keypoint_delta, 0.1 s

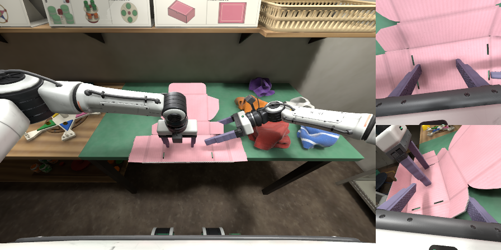R 94 439 338, -86 50 -1, 21 38 90, 120. L -34 464 299, 0 98 20, 100 0 0, 96. Base. Head 0 49. Camera 1282, 0 75 66, 100 0 0

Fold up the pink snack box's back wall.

R499498502502502504499496497 L499514503500499501500499502 B500500500
